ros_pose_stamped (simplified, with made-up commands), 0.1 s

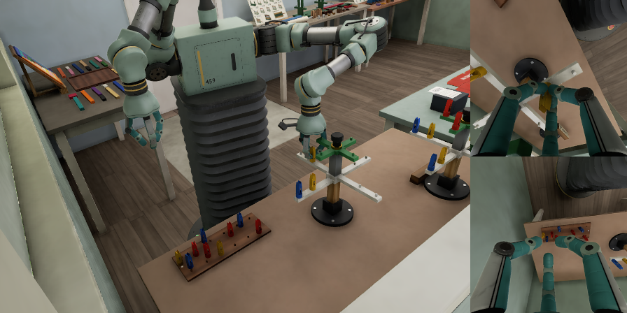R 368 -300 364, 0 0 -100, 37 93 0, 26, tips 0 -21 146, 18 10 146, -19 10 147. L 413 189 190, 7 0 -100, -98 -18 -6, 3, tips 0 7 143, 10 -4 143, -10 1 143. Base. Camera 1239 -299 829, -81 22 -55, 33 94 -10
right_pose: {position: {x: 0.3675, y: -0.3001, z: 0.3637}, orientation: {x: 0.190, y: 0.982, z: 0.000, w: 0.002}}
right_gripper: {position: 0.0262}
right_thumb: {thumb_x: 0.0000, thumb_y: -0.0212, thumb_z: 0.1462}
right_index: {index_x: 0.0182, index_y: 0.0102, index_z: 0.1464}
right_middle: {middle_x: -0.0186, middle_y: 0.0101, middle_z: 0.1465}
left_pose: {position: {x: 0.4127, y: 0.1889, z: 0.1900}, orientation: {x: -0.769, y: 0.639, z: -0.025, w: 0.021}}
left_gripper: {position: 0.0034}
left_thumb: {thumb_x: 0.0000, thumb_y: 0.0074, thumb_z: 0.1433}
left_index: {index_x: 0.0103, index_y: -0.0045, index_z: 0.1432}
left_middle: {middle_x: -0.0105, middle_y: 0.0010, middle_z: 0.1427}
base: {forward: 0.0000, left: 0.0000, turn_left: 0.000}

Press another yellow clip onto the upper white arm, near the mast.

right_pose: {position: {x: 0.3695, y: -0.2997, z: 0.3633}, orientation: {x: 0.190, y: 0.982, z: 0.000, w: 0.001}}
right_gripper: {position: 0.0258}
right_thumb: {thumb_x: 0.0000, thumb_y: -0.0213, thumb_z: 0.1462}
right_index: {index_x: 0.0182, index_y: 0.0104, index_z: 0.1464}
right_middle: {middle_x: -0.0188, middle_y: 0.0103, middle_z: 0.1467}
left_pose: {position: {x: 0.4123, y: 0.1909, z: 0.1827}, orientation: {x: -0.770, y: 0.637, z: -0.019, w: 0.018}}
left_gripper: {position: 0.0000}
left_thumb: {thumb_x: 0.0000, thumb_y: -0.0035, thumb_z: 0.1380}
left_index: {index_x: -0.0068, index_y: 0.0041, index_z: 0.1333}
left_middle: {middle_x: 0.0096, middle_y: 0.0053, middle_z: 0.1327}
base: {forward: 0.0001, left: 0.0002, turn_left: 0.000}
